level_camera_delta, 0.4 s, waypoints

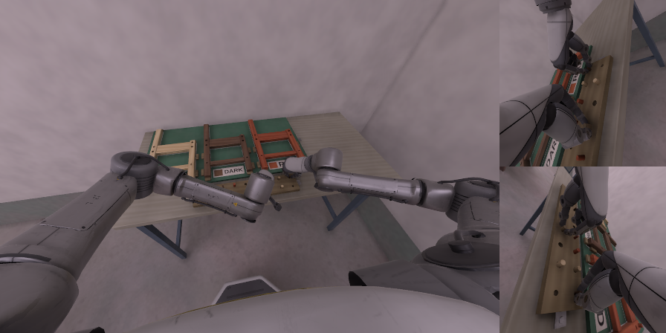R 185 618 465, 11 95 30, -93 -1 37, 0, tips 17 40 134, 18 59 136, 7 47 76, -11 43 68. L 43 618 390, -27 95 16, -52 0 -85, 0, tips 17 -38 134, 18 -61 136, 7 -47 76, -11 -44 68. Base. Camera 639, 0 77 64, 100 0 0

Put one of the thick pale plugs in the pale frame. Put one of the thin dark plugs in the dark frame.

R501498500t501509497i502490497m500500495r500501495 L500496500500500500501t501492498i501508498m500500495r500499495 B500500500
